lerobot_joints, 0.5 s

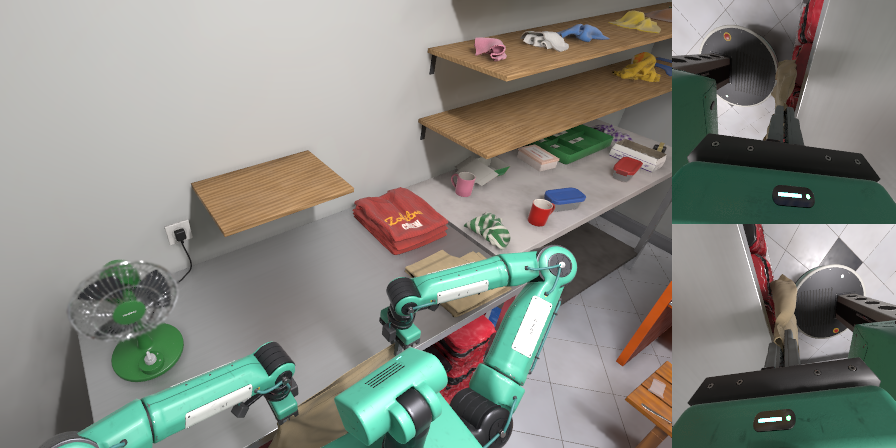R joints 150 50 -116 136 -48 82 -20, 328 -195 1006, -1 0 -100, -100 -6 1, 3. L joints 152 43 -113 138 -44 76 -6, 301 153 1007, 0 0 -100, 100 7 0, 3. Torso joints 464. Base. Camera -207 284 1974, 70 -38 -61, -47 -88 1
{"right_j1.pos": 150.4, "right_j2.pos": 49.9, "right_j3.pos": -116.5, "right_j4.pos": 136.2, "right_j5.pos": -47.8, "right_j6.pos": 81.9, "right_j7.pos": -19.6, "right_grip.pos": 3, "left_j1.pos": 152.1, "left_j2.pos": 42.7, "left_j3.pos": -113.3, "left_j4.pos": 138.3, "left_j5.pos": -43.7, "left_j6.pos": 76.0, "left_j7.pos": -6.0, "left_grip.pos": 3, "t1.pos": 463.8, "forward.pos": 0.0, "left.pos": 0.0, "turn_left.pos": 0.0}

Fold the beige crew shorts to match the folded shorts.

{"right_j1.pos": 145.2, "right_j2.pos": 48.2, "right_j3.pos": -118.5, "right_j4.pos": 133.7, "right_j5.pos": -51.5, "right_j6.pos": 80.4, "right_j7.pos": -21.6, "right_grip.pos": 0, "left_j1.pos": 147.1, "left_j2.pos": 42.3, "left_j3.pos": -116.3, "left_j4.pos": 136.2, "left_j5.pos": -48.1, "left_j6.pos": 75.0, "left_j7.pos": -8.1, "left_grip.pos": 1, "t1.pos": 463.9, "forward.pos": 0.0, "left.pos": 0.0, "turn_left.pos": 0.0}
